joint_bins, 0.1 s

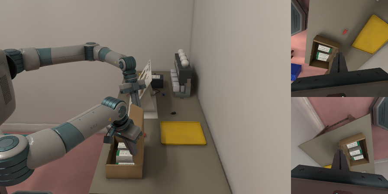R joints 87 38 -87 94 87 -69 -2, 706 -136 180, 22 32 -92, -84 54 -1, 2. L joints 87 42 -87 93 -91 68 -7, 709 179 180, 22 -32 -92, 84 54 2, 2. Torso joints 638. Base. Camera 776 -962 817, -2 90 -43, 100 3 0

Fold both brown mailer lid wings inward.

129 127 127 133 121 127 149 0 129 127 126 134 120 129 151 1 128 128 128 128
